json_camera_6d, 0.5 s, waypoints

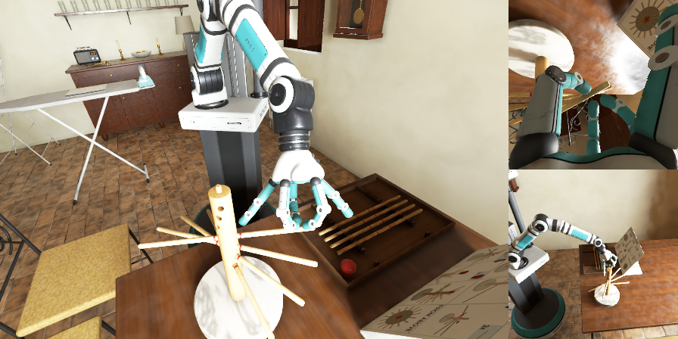R 88 112 476, 7 100 3, 1 3 -100, 23, tips 0 -19 132, 110 -36 131, 11 16 133, -11 16 132, -110 -36 132. Base. Camera 589, -7 -83 -55
{"arm": {"position": [0.088, 0.112, 0.476], "rotation": [0.998, -0.069, 0.013, 0.014, 0.027, -1.000], "gripper": 0.023, "thumb": [0.000, -0.019, 0.132], "index": [0.110, -0.036, 0.131], "middle": [0.011, 0.016, 0.133], "ring": [-0.011, 0.016, 0.132], "little": [-0.110, -0.036, 0.132]}, "base": [0.000, 0.000, 0.000]}

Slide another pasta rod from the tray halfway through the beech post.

{"arm": {"position": [0.157, 0.067, 0.478], "rotation": [0.996, -0.082, 0.035, 0.037, 0.026, -0.999], "gripper": 0.017, "thumb": [0.000, -0.018, 0.133], "index": [0.113, -0.037, 0.129], "middle": [0.010, 0.015, 0.133], "ring": [-0.011, 0.015, 0.133], "little": [-0.113, -0.036, 0.129]}, "base": [0.000, 0.000, 0.000]}
